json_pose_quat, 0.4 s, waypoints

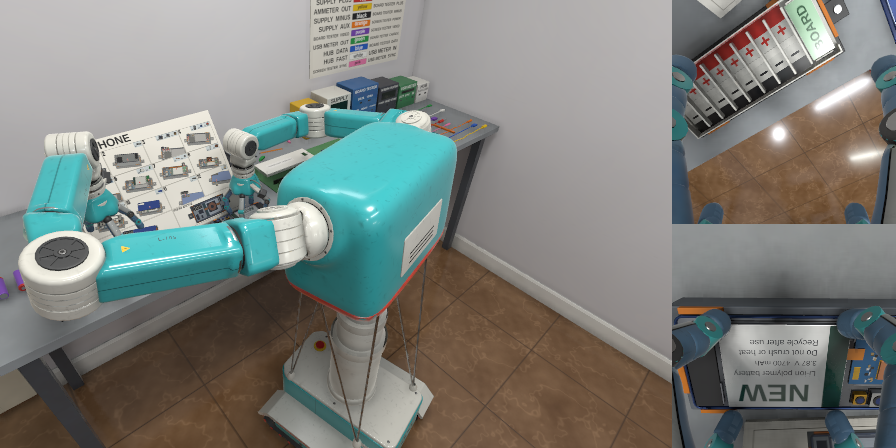R 392 44 40, 0 0 -100, 84 54 0, 87, tips 0 -51 123, 50 0 123, 0 50 123, -50 0 123. L 422 412 156, 0 0 -100, 0 -100 0, 126, tips 0 73 123, 73 0 123, 0 -73 123, -73 0 123. Base. Camera -316 675 729, 42 -67 -62, -82 -57 6
{"right": {"position": [0.392, 0.044, 0.040], "rotation": [0.000, -0.480, -0.877, -0.002], "gripper": 0.087, "thumb": [0.000, -0.051, 0.123], "index": [0.050, 0.000, 0.123], "middle": [0.000, 0.050, 0.123], "ring": [-0.050, 0.000, 0.123]}, "left": {"position": [0.422, 0.412, 0.156], "rotation": [0.000, 1.000, 0.000, -0.001], "gripper": 0.126, "thumb": [0.000, 0.073, 0.123], "index": [0.073, 0.000, 0.123], "middle": [0.000, -0.073, 0.123], "ring": [-0.073, 0.000, 0.123]}, "base": [0.000, 0.000, 0.000]}

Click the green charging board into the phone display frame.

{"right": {"position": [0.392, 0.043, 0.059], "rotation": [0.000, -0.480, -0.877, -0.003], "gripper": 0.088, "ring": [-0.051, 0.000, 0.123]}, "left": {"rotation": [0.000, 1.000, 0.000, 0.000]}}
